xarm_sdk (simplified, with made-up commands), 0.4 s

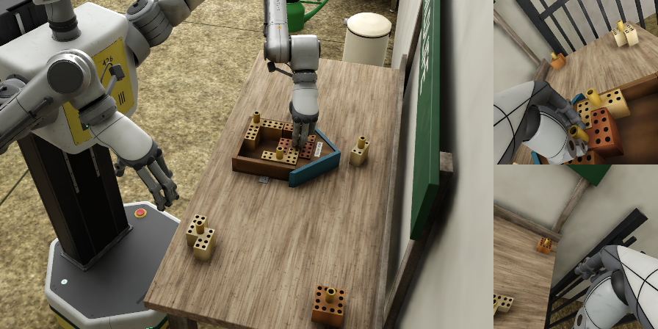R 515 -224 312, 0 0 -100, 100 0 0, 104, tips 9 -10 133, 25 112 135, 7 113 135, -11 113 131. L 553 276 75, 2 -8 -100, -63 77 -7, 11, tips 16 -37 135, 25 -65 136, 7 -63 135, -11 -40 67. Camera 1049 -650 994, -42 58 -70, 82 58 -1
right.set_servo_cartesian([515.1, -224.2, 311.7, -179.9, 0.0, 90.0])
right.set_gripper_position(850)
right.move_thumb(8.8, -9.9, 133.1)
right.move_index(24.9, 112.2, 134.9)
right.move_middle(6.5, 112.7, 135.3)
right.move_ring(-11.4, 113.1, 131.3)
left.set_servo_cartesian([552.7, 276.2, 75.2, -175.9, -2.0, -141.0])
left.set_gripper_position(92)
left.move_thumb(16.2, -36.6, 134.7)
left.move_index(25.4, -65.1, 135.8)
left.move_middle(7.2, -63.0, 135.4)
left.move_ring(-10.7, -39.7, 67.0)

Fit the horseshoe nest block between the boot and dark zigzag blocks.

right.set_servo_cartesian([515.3, -224.4, 311.6, -179.9, 0.0, 90.0])
left.set_servo_cartesian([553.3, 275.9, 84.5, -175.9, -2.1, -141.0])
left.set_gripper_position(113)
left.move_thumb(16.2, -35.8, 134.6)
left.move_index(25.4, -66.0, 135.8)
left.move_middle(7.2, -64.9, 135.6)
left.move_ring(-10.7, -40.7, 66.4)
